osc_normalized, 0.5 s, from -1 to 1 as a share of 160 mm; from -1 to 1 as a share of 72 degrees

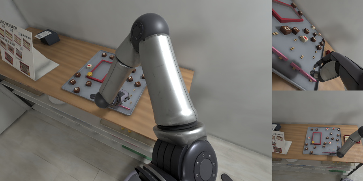R 418 -276 855, 1 -9 -100, 19 -98 9, 4, tips 12 27 104, 13 52 106, 6 36 62, -8 34 55. Base. Head -46 52. Camera 103 -56 1426, 43 -45 -78, -72 -70 0

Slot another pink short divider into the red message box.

[0.017, 0.036, -0.049, -0.002, 0.001, 0.027, 0.89, 0.000, 0.000, 0.000, 0.000, 0.000, 0.000, 0.000, 0.000, 0.000, 0.000, 0.000, 0.000, 0.000, 0.000, 0.000, 0.000, 0.000]
